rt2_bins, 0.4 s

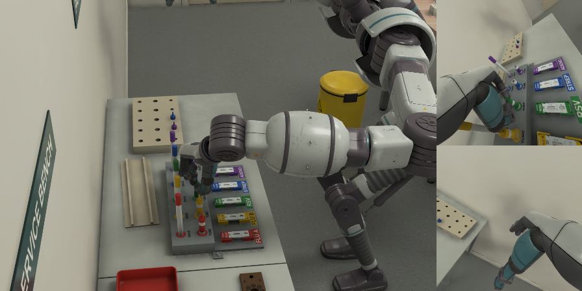R 658 -161 283, 0 0 -100, 100 0 0, 119, tips 21 -14 152, 30 130 154, 6 130 155. L 709 549 68, 15 2 -99, -48 88 -5, 1, tips 23 -42 132, 27 -70 134, 9 -56 79. Camera 792 1739 1014, -10 -82 -57, -99 11 1

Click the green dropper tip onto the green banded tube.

0 128 128 128 128 128 128 0 128 128 128 128 128 128 128 128 128 128 128 135 128 128 128 254 128 128 128 128 128 128 128 128 128
